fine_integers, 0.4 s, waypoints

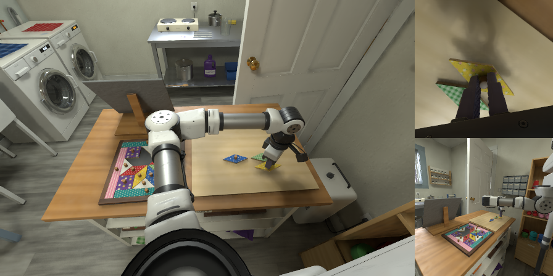R 541 -360 872, 0 0 -100, -54 84 0, 11. Base. Camera 246 -22 1434, 65 -19 -74, -28 -96 0
54104,-36049,87177,8894,-30104,-38,1141,0,0,0

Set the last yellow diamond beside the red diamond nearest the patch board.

56849,-30194,89383,11337,-29285,-1,0,1,1,0
